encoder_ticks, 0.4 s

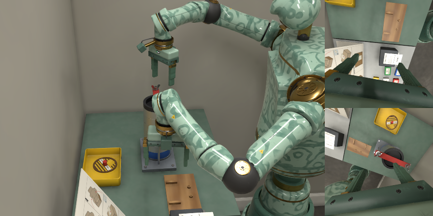R joints 113 12 -93 75 145 -116 55, 506 -33 407, 0 0 -100, 74 -68 0, 80. L joints 65 48 -52 106 127 -139 16, 462 271 269, 0 0 -100, -100 -7 0, 110. Torso joints 371. Base. Camera 372 1229 1043, 9 -85 -52, -99 -11 1
3332,2180,987,2898,3697,725,2671,80,2789,2597,1456,3252,3494,469,2224,110,371,0,0,2048

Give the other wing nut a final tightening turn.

3339,2180,987,2895,3707,718,2673,80,2789,2597,1455,3253,3494,469,2225,110,371,0,0,2048
